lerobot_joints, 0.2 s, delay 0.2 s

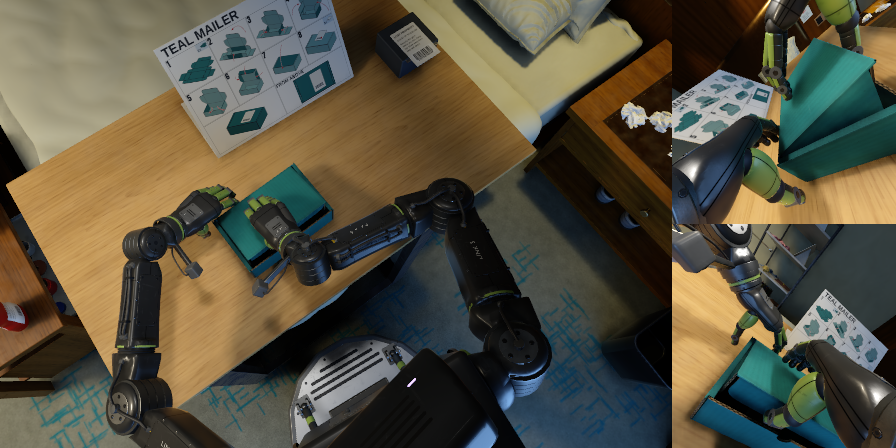R joints 69 20 -83 112 18 -86 78, 506 21 99, 30 5 -95, 94 15 30, 77, tips 15 2 125, 21 94 125, 4 93 125, -12 94 122, -28 95 107. L joints 59 31 -56 69 96 -56 -53, 599 95 46, 13 -22 -97, -32 91 -26, 84, tips 15 3 124, 21 -96 125, 4 -96 125, -13 -97 121, -28 -97 106. Torso joints 354. Base. Camera 155 45 1125, 26 -15 -95, -49 -87 1
{"right_j1.pos": 68.9, "right_j2.pos": 20.5, "right_j3.pos": -82.5, "right_j4.pos": 111.7, "right_j5.pos": 17.7, "right_j6.pos": -85.5, "right_j7.pos": 78.3, "right_grip.pos": 80, "right_thumb_x.pos": 15.0, "right_thumb_y.pos": 1.5, "right_thumb_z.pos": 124.5, "right_index_x.pos": 20.8, "right_index_y.pos": 93.7, "right_index_z.pos": 125.1, "right_middle_x.pos": 4.2, "right_middle_y.pos": 93.3, "right_middle_z.pos": 125.4, "right_ring_x.pos": -12.4, "right_ring_y.pos": 94.3, "right_ring_z.pos": 121.9, "right_little_x.pos": -27.9, "right_little_y.pos": 94.8, "right_little_z.pos": 107.2, "left_j1.pos": 58.9, "left_j2.pos": 30.5, "left_j3.pos": -56.1, "left_j4.pos": 68.8, "left_j5.pos": 95.8, "left_j6.pos": -55.6, "left_j7.pos": -52.5, "left_grip.pos": 88, "left_thumb_x.pos": 14.6, "left_thumb_y.pos": 2.7, "left_thumb_z.pos": 124.3, "left_index_x.pos": 21.1, "left_index_y.pos": -96.3, "left_index_z.pos": 125.4, "left_middle_x.pos": 3.9, "left_middle_y.pos": -96.4, "left_middle_z.pos": 125.3, "left_ring_x.pos": -12.9, "left_ring_y.pos": -96.9, "left_ring_z.pos": 121.1, "left_little_x.pos": -28.0, "left_little_y.pos": -97.1, "left_little_z.pos": 106.1, "t1.pos": 354.2, "forward.pos": 0.0, "left.pos": 0.0, "turn_left.pos": 0.0}

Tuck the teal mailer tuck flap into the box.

{"right_j1.pos": 68.5, "right_j2.pos": 21.4, "right_j3.pos": -83.3, "right_j4.pos": 120.0, "right_j5.pos": 17.0, "right_j6.pos": -92.6, "right_j7.pos": 81.4, "right_grip.pos": 75, "right_thumb_x.pos": 15.0, "right_thumb_y.pos": 4.8, "right_thumb_z.pos": 125.4, "right_index_x.pos": 20.8, "right_index_y.pos": 93.7, "right_index_z.pos": 125.1, "right_middle_x.pos": 4.2, "right_middle_y.pos": 93.5, "right_middle_z.pos": 125.4, "right_ring_x.pos": -12.5, "right_ring_y.pos": 94.8, "right_ring_z.pos": 122.0, "right_little_x.pos": -28.0, "right_little_y.pos": 94.8, "right_little_z.pos": 106.6, "left_j1.pos": 58.8, "left_j2.pos": 30.6, "left_j3.pos": -56.1, "left_j4.pos": 69.1, "left_j5.pos": 95.8, "left_j6.pos": -55.7, "left_j7.pos": -52.8, "left_grip.pos": 87, "left_thumb_x.pos": 14.6, "left_thumb_y.pos": 2.3, "left_thumb_z.pos": 124.2, "left_index_x.pos": 22.5, "left_index_y.pos": -96.1, "left_index_z.pos": 125.2, "left_middle_x.pos": 4.0, "left_middle_y.pos": -95.8, "left_middle_z.pos": 125.0, "left_ring_x.pos": -12.8, "left_ring_y.pos": -97.0, "left_ring_z.pos": 121.1, "left_little_x.pos": -28.2, "left_little_y.pos": -97.3, "left_little_z.pos": 106.4, "t1.pos": 354.2, "forward.pos": -0.1, "left.pos": 0.0, "turn_left.pos": 0.0}
